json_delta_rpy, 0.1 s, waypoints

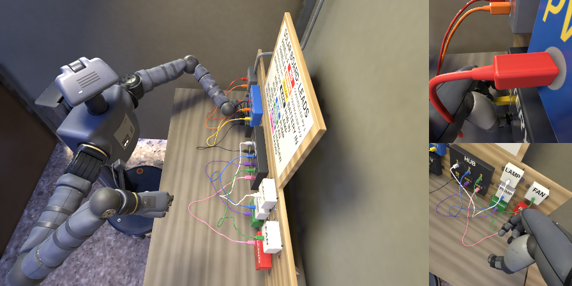R 386 -287 362, -7 25 -97, 96 26 0, 24, tips 15 20 125, 15 74 125, 7 43 74, -10 40 66, -21 39 60. L 612 453 65, 55 22 -81, 37 -93 0, 25, tips 14 -19 124, 16 -74 125, 6 -43 74, -10 -39 65, -22 -39 59. Base. Camera 580 -525 1116, -7 56 -83, 98 19 5

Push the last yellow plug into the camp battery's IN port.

{"right": {"position": {"x": 0.7, "y": 0.5, "z": -0.6}, "rotation": {"roll": 0.2, "pitch": 0.0, "yaw": -0.3}, "thumb": {"thumb_x": 0.1, "thumb_y": -0.2, "thumb_z": -0.1}, "index": {"index_x": 0.0, "index_y": -0.1, "index_z": 0.0}, "middle": {"middle_x": 0.0, "middle_y": 0.0, "middle_z": 0.1}, "ring": {"ring_x": -0.1, "ring_y": 0.1, "ring_z": 0.3}, "little": {"little_x": 0.2, "little_y": 0.6, "little_z": -0.1}}, "left": {"position": {"x": -19.4, "y": -2.2, "z": 23.1}, "rotation": {"roll": 0.0, "pitch": -0.4, "yaw": -0.5}, "grip": 0.29, "thumb": {"thumb_x": 4.0, "thumb_y": 3.1, "thumb_z": 0.5}, "index": {"index_x": 0.0, "index_y": 0.2, "index_z": 0.0}, "middle": {"middle_x": -0.2, "middle_y": -1.1, "middle_z": -1.1}, "ring": {"ring_x": -0.1, "ring_y": 0.0, "ring_z": 0.2}, "little": {"little_x": 0.1, "little_y": 0.2, "little_z": 0.1}}, "base": {"forward": 0.1, "left": 0.0, "turn_left": 0.0}}
